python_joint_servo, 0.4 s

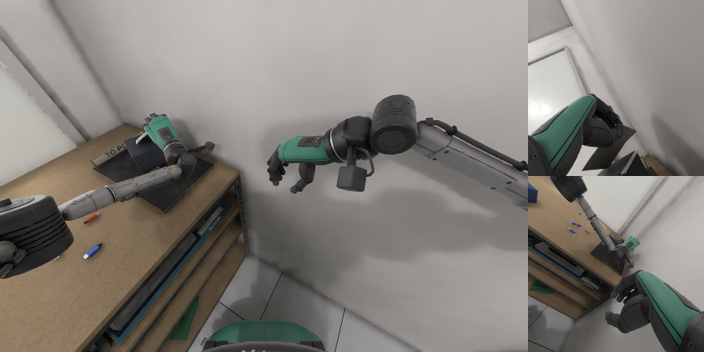R joints 59 56 -53 132 73 -62 9, 393 -47 1017, 6 12 -99, 50 86 14, 26, tips 15 26 125, 21 67 125, 4 67 125, -12 68 122, -28 70 109. L joints 62 35 -82 64 -43 -79 116, 706 361 967, 72 60 -34, -27 -21 -94, 0, tips 15 -42 124, 20 -54 125, 4 -52 125, -12 -50 121, -27 -50 109. Torso joints 279. Base. Head 0 42. Camera 122 0 1333, 68 0 -73, 0 -100 0
right.servo_j([1.036, 0.973, -0.932, 2.296, 1.276, -1.089, 0.152])
right.gripper.move(0.026)
right.move_thumb(0.015, 0.026, 0.125)
right.move_index(0.021, 0.067, 0.125)
right.move_middle(0.004, 0.067, 0.125)
right.move_ring(-0.012, 0.068, 0.122)
right.move_little(-0.028, 0.070, 0.109)
left.servo_j([1.089, 0.611, -1.427, 1.117, -0.752, -1.372, 2.027])
left.gripper.move(0.000)
left.move_thumb(0.015, -0.042, 0.124)
left.move_index(0.020, -0.054, 0.125)
left.move_middle(0.004, -0.052, 0.125)
left.move_ring(-0.012, -0.050, 0.121)
left.move_little(-0.027, -0.050, 0.109)
torso.move(0.279)
base.move(0.000, 0.000, 0.000)
head.move(0.001, 0.733)

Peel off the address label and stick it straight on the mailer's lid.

right.move_middle(0.004, 0.068, 0.125)
left.servo_j([1.118, 0.704, -1.414, 1.244, -0.839, -1.427, 1.995])
left.move_thumb(0.016, -0.053, 0.120)
left.move_index(0.020, -0.047, 0.122)
left.move_middle(0.004, -0.050, 0.124)
left.move_ring(-0.012, -0.048, 0.121)
left.move_little(-0.027, -0.049, 0.109)
